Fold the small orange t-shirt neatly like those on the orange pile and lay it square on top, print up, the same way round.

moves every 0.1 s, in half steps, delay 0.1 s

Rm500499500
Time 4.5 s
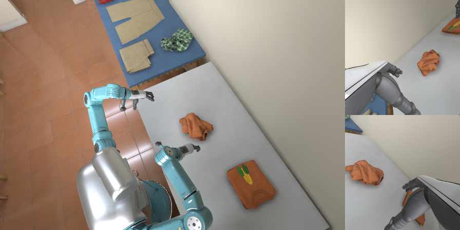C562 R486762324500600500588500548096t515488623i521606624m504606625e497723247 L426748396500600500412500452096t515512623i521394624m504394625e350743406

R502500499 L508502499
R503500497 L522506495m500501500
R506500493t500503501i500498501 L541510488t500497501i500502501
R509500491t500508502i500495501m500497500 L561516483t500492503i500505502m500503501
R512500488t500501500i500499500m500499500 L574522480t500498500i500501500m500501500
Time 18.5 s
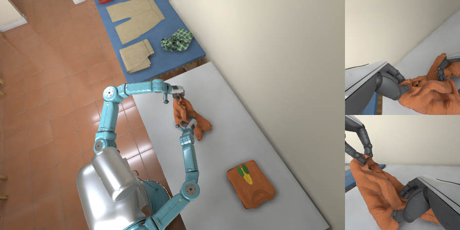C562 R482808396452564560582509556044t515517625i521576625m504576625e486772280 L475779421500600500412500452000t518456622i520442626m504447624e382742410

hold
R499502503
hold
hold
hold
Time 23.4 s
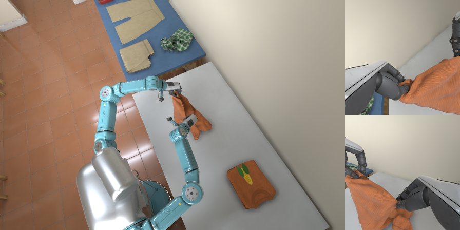C562 R488773382479582553590495544000t514542625i522549625m505550625e492745274 L472766420506600503412507453000t518456622i520442626m504447624e377740409

R502444490496506486500e485446500 L492472497507500490500
R503452492497506488500e483444497 L492474497505500491500
R502462495498504490500 L495480498504500494500
R501472497498504495500 L496486500502500495500
R500488500498502496500 L497494499501500497500
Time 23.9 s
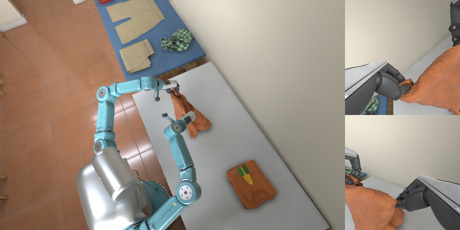C562 R489760380491585552591486540000t514542625i522549625m505550625e488733274 L470759420514599508413516453000t518456622i520442626m504447624e373740409

R500496500 L500498500
hold
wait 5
Lt502471484
Lt500484492i500516493m500500499
Lt498510501i501495499m500485501
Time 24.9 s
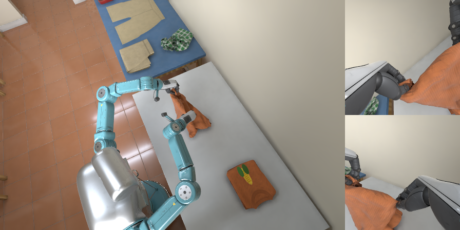C562 R489759380492586551591485539000t514542625i522549625m505550625e488732274 L470759420515599508413517453000t518456622i520442626m504447624e373740409

Lt497528503i500479500m500478502
Lt497532503i499476500m500480502
Lm500485501
Lt500509500i500494500m500492500
hold
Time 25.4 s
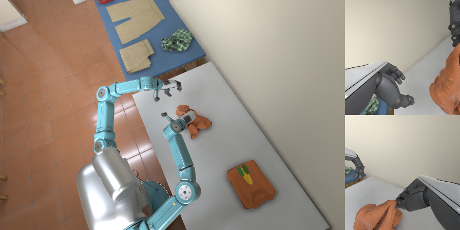C562 R489759380492586551591485539000t514542625i522549625m505550625e488732274 L470759420515599508413517453051t515487625i521419626m504422626e373740409

Li500501500
hold
hold
hold
R500490500 L497496503497500499500
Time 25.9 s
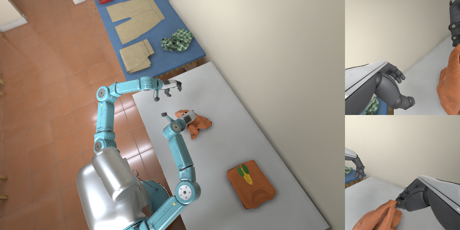C562 R489759380492586551591485539000t514542625i522549625m505550625e488732274 L470759420515599508413517453052t515487624i521420626m504419626e373740409

R498480501501502497500 L495492509495500498500
R498466501501504493500 L491488515492500497500
R498456501501506488500 L490484518489500496500
R498446501501506488500 L488482521487500495500
R498440501502506486500 L485484524484500494500
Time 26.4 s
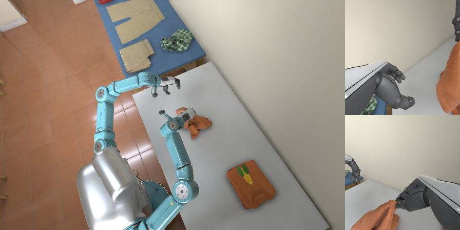C562 R489751380498585552591480536000t514542625i522549625m505550625e485728275 L468756423518598501414516452052t515487624i521420626m504419626e371740409

R497438499502508486500 L485490524482500495500
R497438499502508486500 L485496524481502493500
R497438499501506487500 L484500523481502493500
R497438499500506485500 L481500522481500493500
R499436498502506484500 L480500520481500493500
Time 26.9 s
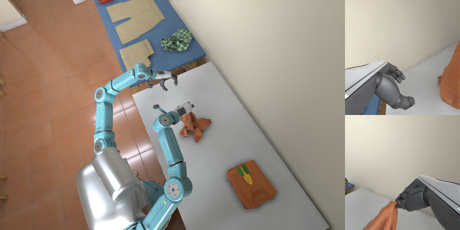C562 R489734380512584553590468531000t514542625i522549625m505550625e478720277 L464754428523596485414513450052t515487624i521420626m504419626e369742410

R499436498502506486500 L480504520481500493500
R499438498502506486500 L480504520481500493500
R498438496502506486500 L478504519481502491500
R500438496502506486500 L477506517481502491500
R500440496501506487500 L479508516481500491500
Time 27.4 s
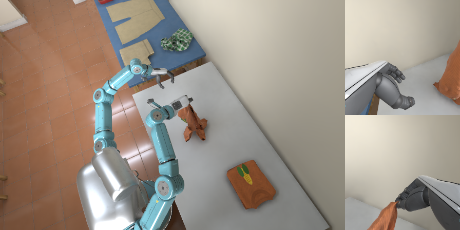C562 R489717379526581553586456525000t514542625i522549625m505550625e470713278 L459755433530590468414510449052t515487624i521420626m504419626e365745410

R502444495501506487500 L481508515481500493500
R500452496501504487500 L483508512484502494500
R500464496500504491500 L486508508487500495500
R501474497501502493500 L489506505491500495500
L495502502
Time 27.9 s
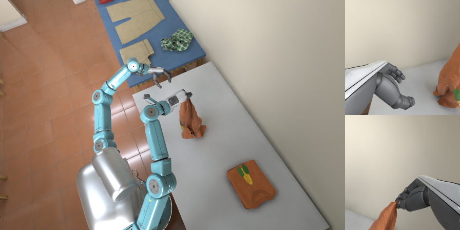C562 R489705378536578552582447522000t514542625i522549625m505550625e463709280 L455756436535582455415507448052t515487624i521420626m504419626e362748410

R502496499
hold
hold
hold
hold
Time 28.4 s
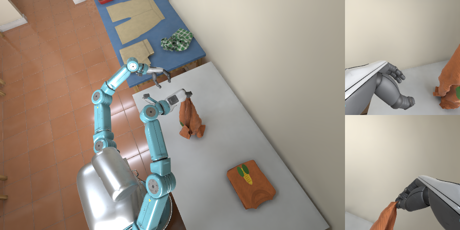C562 R490704378537577552581446522000t514542625i522549625m505550625e462708279 L454756436535582454415508448052t515487624i521420626m504419626e361748410

hold
hold
hold
hold
hold
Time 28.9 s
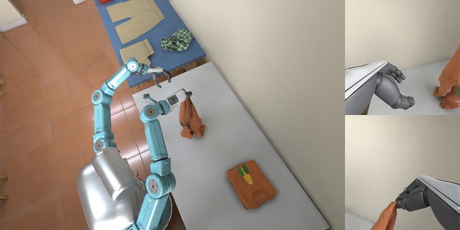C562 R490704378537577552581446522000t514542625i522549625m505550625e462708279 L454756436535582454415508448052t515487624i521420626m504419626e361748410

hold
hold
hold
hold
hold
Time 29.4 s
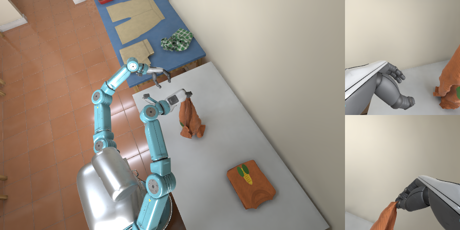C562 R490704378537577552581446522000t514542625i522549625m505550625e462708279 L454756436535582454415508448052t515487624i521420626m504419626e361748410

hold
hold
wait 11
R497492499 L500494500e500490500
R497480497e491484500 L497480499e497474497
R495464498e487474499 L497464497e498460495
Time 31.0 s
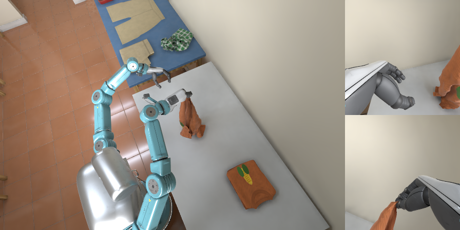C562 R490703378537577552581446522000t514542625i522549625m505550625e462708279 L454756436535582454415508448052t515487624i521420626m504419626e361748410

R495454498e480464500 L497454497e499452494
R497444499e474458501 L499446498e504448494
R499448498e477460502 L498448501e504448494
R500452500e479462503 L500452500e502450495
R501458502e483462501 L500458500e501450493
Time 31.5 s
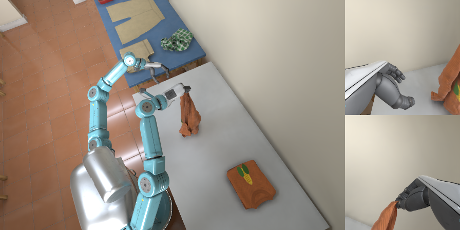C562 R489691377537577552581446522000t514542625i522549625m505550625e456698280 L454743435535582454415508448052t515487624i521420626m504419626e361735408

R501456502e481462502 L500456500e501450493
R502456499e481462502 L501456502e502450495
R500460500e483464501 L503460501e502454495
R501462502e484466503 L503462501e502454495
R503458503e481466506 L503460501e504452494
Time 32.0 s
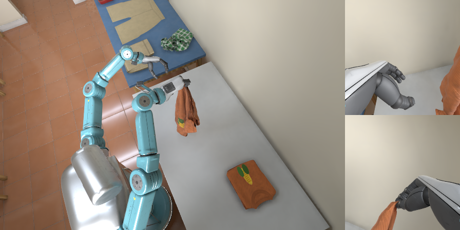C562 R489679377537577552581446522000t514542625i522549625m505550625e451688280 L454732436535582454415508448052t515487624i521420626m504419626e362722406

R503464501e486464502 L501464502e502454495
R503476501e497466497 L502476499e500462496
R505492502e501480497 L503492501e499480498
hold
hold
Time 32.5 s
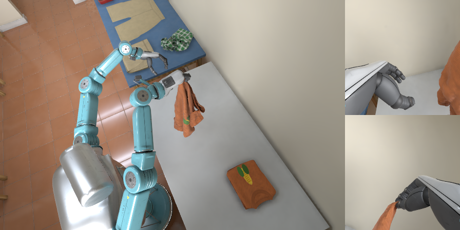C562 R490672378537577552581446522000t514542625i522549625m505550625e449680281 L454724436535582454415508448052t515487624i521420626m504419626e362712405

hold
hold
hold
hold
hold
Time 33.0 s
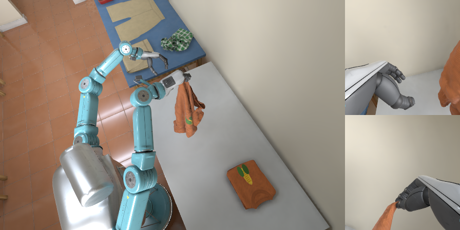C562 R490672378537577552581446522000t514542625i522549625m505550625e449680281 L454725436535582454415508448052t515487624i521420626m504419626e362712405

hold
hold
hold
hold
hold
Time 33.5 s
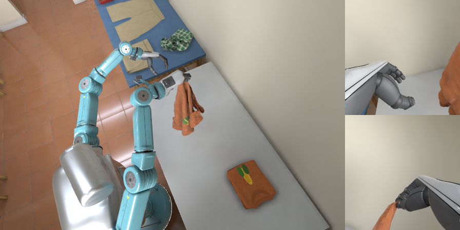C562 R490672378537577552581446522000t514542625i522549625m505550625e449680281 L454725436535582454415508448052t515487624i521420626m504419626e362712405

hold
hold
hold
hold
hold
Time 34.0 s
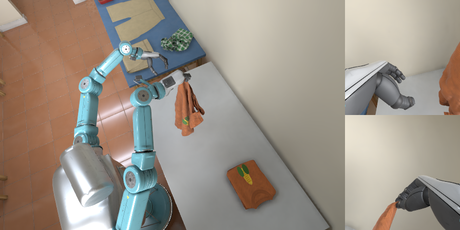C562 R490672378537577552581446522000t514542625i522549625m505550625e449680281 L454725436535582454415508448052t515487624i521420626m504419626e362712405

hold
hold
hold
hold
hold
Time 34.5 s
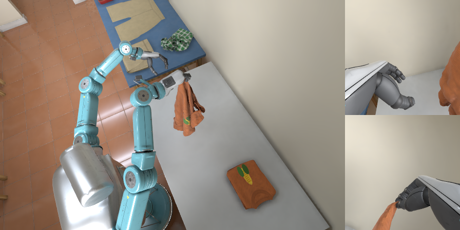C562 R490672378537577552581446522000t514542625i522549625m505550625e449680281 L454725436535582454415508448052t515487624i521420626m504419626e362712405

hold
hold
hold
hold
hold
hold
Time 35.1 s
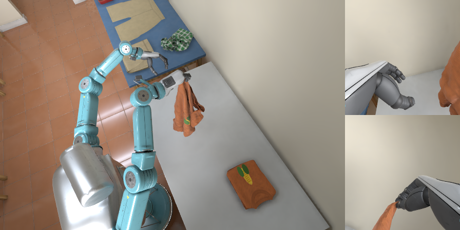C562 R490672378537577552581446522000t514542625i522549625m505550625e449680281 L454725436535582454415508448052t515487624i521420626m504419626e362712405

hold
hold
hold
hold
hold
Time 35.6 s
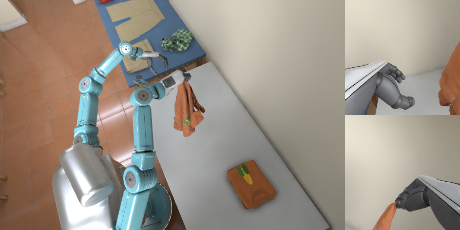C562 R490672378537577552581446522000t514542625i522549625m505550625e449680281 L454725436535582454415508448052t515487624i521420626m504419626e362712405

hold
hold
R500500496500496500500
R502498490497492499500
R506498484497488497500
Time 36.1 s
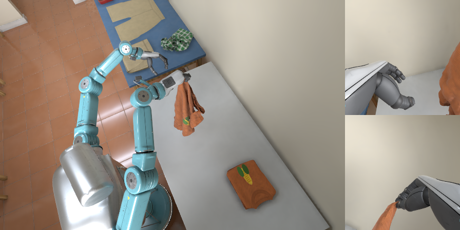C562 R490672377536577553581446523000t514542625i522549625m505550625e450680280 L454725436535582454415508448052t515487624i521420626m504419626e362712405

R505500482494484496500
R505500478493482494500
R506498475493478494500
R507498473493476494500
R507498473493476494500
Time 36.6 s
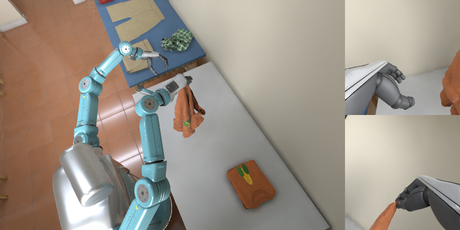C562 R491672372531578554573444539000t514542625i522549625m505550625e461677269 L454725436535582454415508448052t515487624i521420626m504419626e362712405

R508498474491476495500
R508498474490478493500
R506498475492478493500
R506498475493476494500i496475486
R507498473493476494500
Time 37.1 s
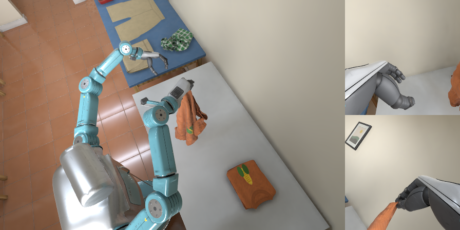C562 R493672365525580554559443557000t513542625i522548625m505550625e471677259 L454725436535582454415508448052t515487624i521420626m504419626e362712405

R507498473493476494500
R506498475491476495500
R506498475491476495500
R506498475493478494500
R506500475492478493500
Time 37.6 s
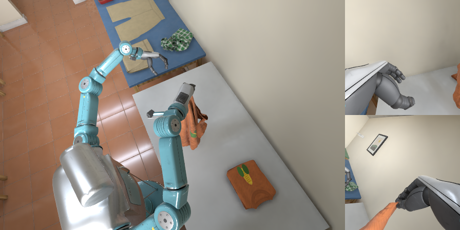C562 R494671358517583553542445572000t513542625i521548625m505551625e477680251 L454725436535582454415508448052t515487624i521420626m504419626e362712405

R508498474492476493500
R506498475491476495500
R507500477491478495500
R504498480494482496500
R504500485497486497500
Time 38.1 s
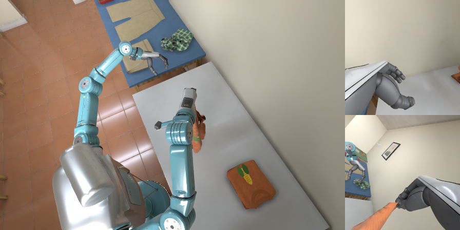C562 R496671351512586550523449583000t513543625i521547625m505551625e481683248 L454725436535582454415508448052t515487624i521420626m504419626e362712405

R504500489497490497500
hold
hold
hold
hold
